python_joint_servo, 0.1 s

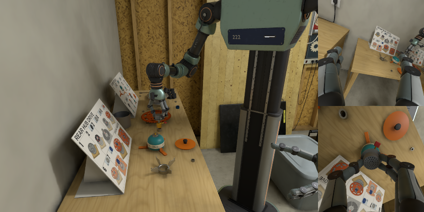R joints -7 28 112 29 -102 -87, 378 -344 181, 0 1 -100, -12 99 1, 32, tips 0 -25 145, 12 25 147, -12 23 146. L joints -8 28 73 127 -64 -1, 473 254 212, 58 -81 -7, -74 -56 38, 126, tips 0 75 145, 12 -74 147, -12 -74 147. Torso joints 930. Base. Camera 1047 333 598, -66 -66 -36, -69 72 -5
right.servo_j([-0.122, 0.485, 1.952, 0.498, -1.786, -1.514])
right.gripper.move(0.032)
right.move_thumb(0.000, -0.025, 0.145)
right.move_index(0.012, 0.025, 0.147)
right.move_middle(-0.012, 0.023, 0.146)
left.servo_j([-0.139, 0.489, 1.276, 2.222, -1.109, -0.017])
left.gripper.move(0.126)
left.move_thumb(0.000, 0.075, 0.145)
left.move_index(0.012, -0.074, 0.147)
left.move_middle(-0.012, -0.074, 0.147)
torso.move(0.930)
base.move(0.000, 0.000, 0.000)

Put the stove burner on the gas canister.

right.servo_j([-0.062, 0.431, 1.867, 0.438, -1.768, -1.563])
right.gripper.move(0.017)
right.move_thumb(0.000, -0.011, 0.141)
right.move_index(0.012, 0.013, 0.144)
right.move_middle(-0.012, 0.014, 0.143)
left.servo_j([-0.142, 0.490, 1.280, 2.225, -1.109, -0.019])
